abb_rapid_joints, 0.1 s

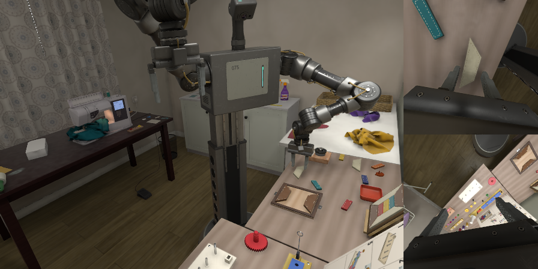R joints -25 147 32 91 -80 49 125, 482 -413 548, 0 0 -100, 0 100 0, 110. L joints 70 27 -126 133 -67 -43 -43, 256 221 40, 0 0 -100, -84 -55 0, 49. Torso joints 862. Base. Camera 1072 -565 680, -87 30 -38, 35 93 -8
T_ROB_R: MoveAbsJ [-25.1,146.9,31.9,91.2,-79.9,49.1,124.8], vmax, fine, tool0;
T_ROB_R: g_MoveTo 110.0;
T_ROB_L: MoveAbsJ [70.4,26.8,-125.8,133.2,-67.2,-42.9,-43.4], vmax, fine, tool0;
T_ROB_L: g_MoveTo 49.2;
Set_torso [861.6];
Set_base [0.0,0.0,0.0];

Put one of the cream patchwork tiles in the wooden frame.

T_ROB_R: MoveAbsJ [-25.1,146.9,31.9,91.3,-79.9,49.1,124.9], vmax, fine, tool0;
T_ROB_L: MoveAbsJ [68.7,27.7,-125.2,130.7,-65.6,-42.8,-47.2], vmax, fine, tool0;
